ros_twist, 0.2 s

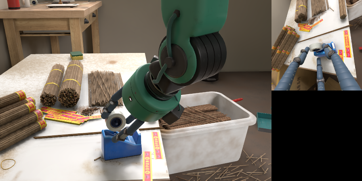R 570 -86 98, 44 -55 -71, -79 -61 -2, 57. Camera 532 471 409, -1 -93 -37, -100 2 -1

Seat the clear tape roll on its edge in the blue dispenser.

twist: {linear: {x: -0.001, y: 0.000, z: -0.012}, angular: {x: 0.00, y: 0.00, z: 0.00}}
gripper: {position: 0.053}
